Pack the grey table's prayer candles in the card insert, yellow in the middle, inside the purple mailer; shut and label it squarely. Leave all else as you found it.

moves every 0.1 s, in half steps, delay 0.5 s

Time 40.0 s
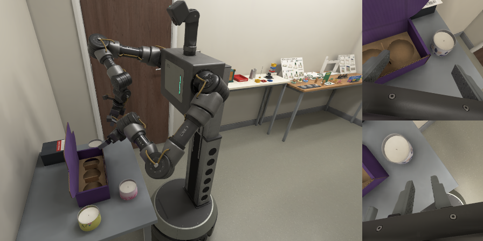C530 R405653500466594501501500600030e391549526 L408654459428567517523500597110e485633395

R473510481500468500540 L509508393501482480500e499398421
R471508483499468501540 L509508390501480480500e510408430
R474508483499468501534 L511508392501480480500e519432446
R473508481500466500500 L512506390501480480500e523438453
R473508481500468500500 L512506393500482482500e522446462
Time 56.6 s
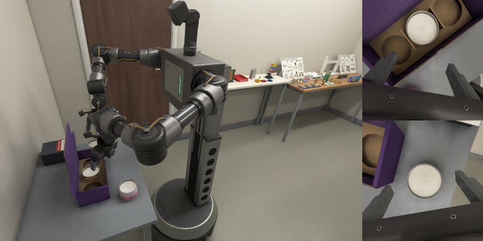C530 R380668483479594473420500560110e382565551 L417658421468594513539500592087e479587371

R500536500e502544509 L554530476500476497500e530514489
R501522501 L530518489499488499500e516514497
Le504504499
hold
hold
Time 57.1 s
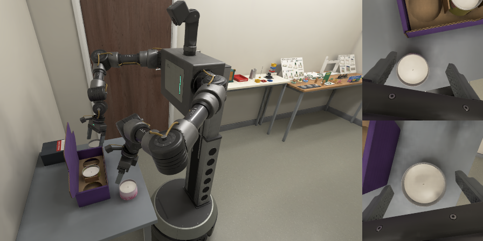C530 R380679483479594473420500560110e382574550 L441665410465594499496500600087e495586361

hold
R500500500500500500460
R500500500500500500460
R500500500500500500460
hold
R500500500500500500475
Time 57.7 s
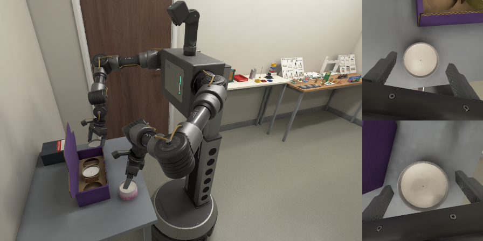C530 R380683483479594473420500560110e383580551 L446668408466594496489500599087e499588359

L500500500
hold
hold
hold
hold
R500480500 L500500500500500500523
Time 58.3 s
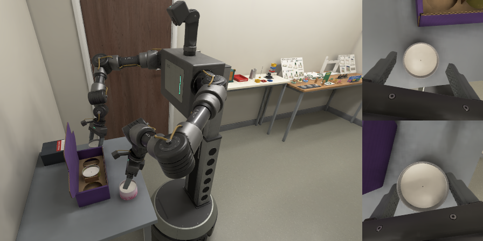C530 R380683483479594473420500560079e383580551 L446668408466594496489500599087e499588359

R501456501
R510424505500496500500
R521404508500490500500
R528392507500484500500e499418520
R531398499500478500500e503418513
R529420463501466499500
R524448422501456499500
R518474393500454500500
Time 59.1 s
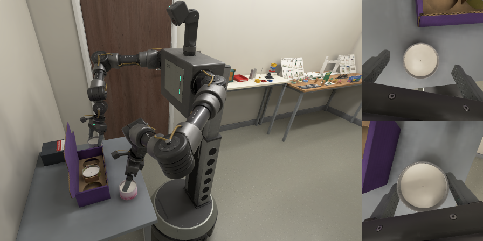C530 R381675484480594472419500559079e382574553 L446668408466594496489500599110e499588359

R512490385500452500500
R512500387500454500500
R509508396497456500500
R501534419497468500500e518530427
R492560449499482501500e516544443
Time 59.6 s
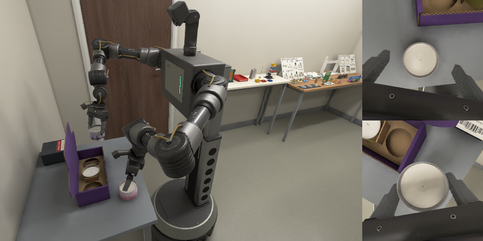C530 R387654478487594469407500538079e383558551 L446668408466594496489500599110e499588359

R489576475499492501500e508550466
R491572492e504554483
R494558502e502544493
R498538504
R500518503
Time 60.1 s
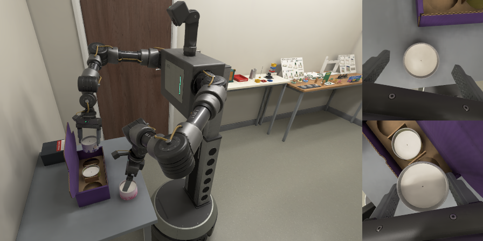C530 R389655451500594466400501501079e387561529 L446668408466594496489500599110e499588359

hold
R501500501
hold
hold
R500506503
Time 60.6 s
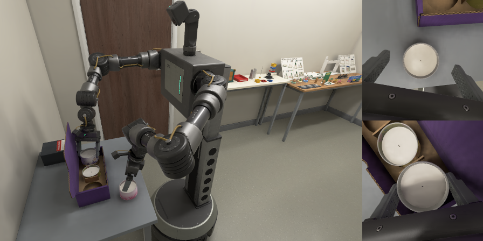C530 R388672447501594466400500497079e389573524 L446668408466594496489500599110e499588359

R503514503
R503524503
R501528501
R500532500
R500530500
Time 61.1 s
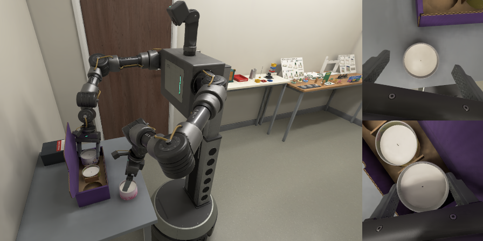C530 R388673447501594466400500497079e389574524 L446668408466594496489500599110e499588359

R500520500
hold
hold
R501500501500500500510
R500500500500500500508
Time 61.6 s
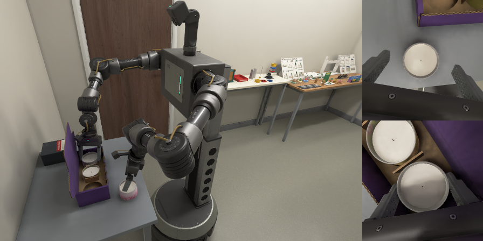C530 R388680448501594466400500497079e390578523 L446668408466594496489500599110e499588359

hold
hold
hold
hold
R500484503
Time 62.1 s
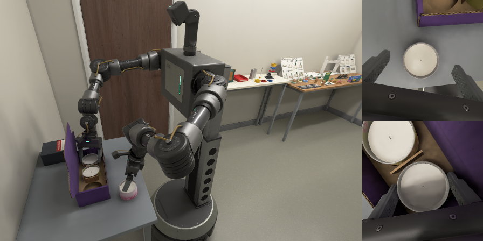C530 R388682448501594466400500497089e390580523 L446668408466594496489500599110e499588359

R501466501
R501444501
R504428502
R509416508501504499500
R513414521501510499500
R513432548500524500500
R510458574500538500500e482458564 L501502501
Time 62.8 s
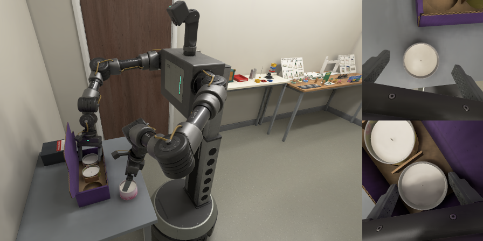C530 R388678448501594466400500497087e389578523 L446668408466594496489500599110e499588359

R507478593501548499500e483474566 L500522503
R504486598501552499500e485482570 L499544501
R504492595500552500500e488490564 L500554500
R504492592500550500500e491488556 L501552499500498500500
R505494575501540499500e496486538 L501544501
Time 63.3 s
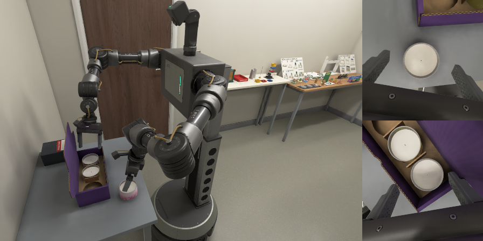C530 R390659452498594466400500505087e387564531 L446668408466594496489500599110e499588359

R504496558501530499500e499490523 L501536501
R502498533501518499500e499496511 L500522500
hold
hold
hold
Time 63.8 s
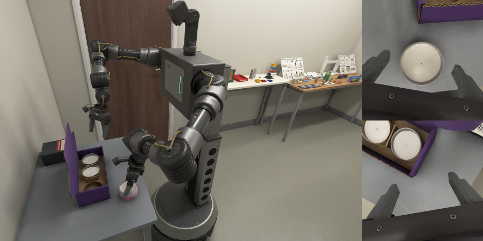C530 R392655476484594469412500547087e383559547 L446678408466594496488500599110e500595360

hold
L501498501500500500460
L500500500500500500460
L500500500500500500460
hold
